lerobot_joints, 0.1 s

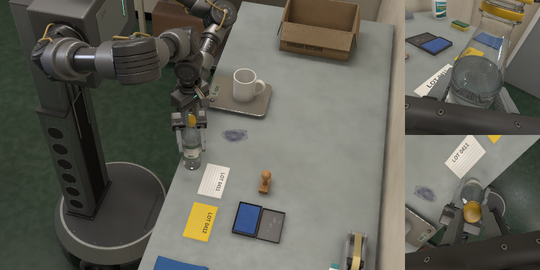R joints 122 26 -120 126 -61 15 -143, 434 -191 220, 0 0 -100, -52 -85 0, 30. L joints 64 6 -112 101 14 -32 -114, 442 -208 99, 36 -88 -32, -93 -38 0, 60. Torso joints 843. Camera 780 -1294 1428, -18 64 -74, 96 27 0
{"right_j1.pos": 122.3, "right_j2.pos": 25.9, "right_j3.pos": -120.3, "right_j4.pos": 125.8, "right_j5.pos": -61.4, "right_j6.pos": 14.9, "right_j7.pos": -142.7, "right_grip.pos": 28, "left_j1.pos": 64.3, "left_j2.pos": 5.7, "left_j3.pos": -111.6, "left_j4.pos": 100.9, "left_j5.pos": 14.5, "left_j6.pos": -32.5, "left_j7.pos": -113.9, "left_grip.pos": 55, "t1.pos": 842.7}

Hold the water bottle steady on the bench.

{"right_j1.pos": 122.7, "right_j2.pos": 26.0, "right_j3.pos": -120.1, "right_j4.pos": 125.8, "right_j5.pos": -61.5, "right_j6.pos": 15.3, "right_j7.pos": -161.3, "right_grip.pos": 0, "left_j1.pos": 64.4, "left_j2.pos": 5.7, "left_j3.pos": -111.5, "left_j4.pos": 101.1, "left_j5.pos": 14.3, "left_j6.pos": -32.6, "left_j7.pos": -113.7, "left_grip.pos": 51, "t1.pos": 842.9}
